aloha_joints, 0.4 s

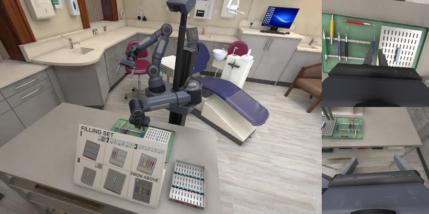R joints 39 -34 -7 141 42 43 75, 297 -303 234, 74 20 -64, 38 -91 15, 110. L joints 17 66 55 63 127 -94 -120, 548 125 86, -27 -12 -96, -40 92 0, 17. Torso joints 536. Base. Camera 1024 601 758, -65 -47 -60, -61 79 5
[0.298, 1.148, 0.965, 1.105, 2.209, -1.638, -2.102, 0.15, 0.686, -0.596, -0.114, 2.456, 0.734, 0.756, 1.308, 1.00, 0.536, 0.000, 0.000, 0.000]

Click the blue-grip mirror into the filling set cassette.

[0.303, 1.201, 0.942, 1.130, 2.173, -1.582, -2.112, 0.15, 0.686, -0.596, -0.115, 2.456, 0.734, 0.756, 1.308, 1.00, 0.537, 0.000, 0.000, 0.000]
